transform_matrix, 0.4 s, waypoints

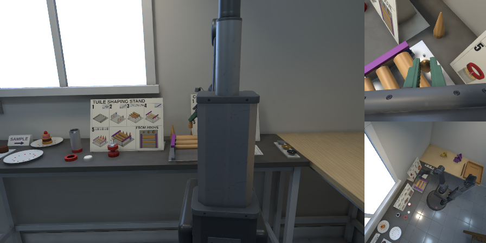R 570 144 175, 24 63 -74, 92 -38 -3, 16. Base. Camera -689 34 496, 96 12 -26, 12 -99 -2
matrix: 0.300 0.923 0.242 0.570 0.675 -0.385 0.629 0.144 0.674 -0.025 -0.738 0.175; gripper: 0.016
base: 0.000 0.000 0.000

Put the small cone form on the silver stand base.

matrix: 0.169 0.977 0.134 0.580 0.761 -0.216 0.612 0.203 0.627 -0.002 -0.779 0.114; gripper: 0.000
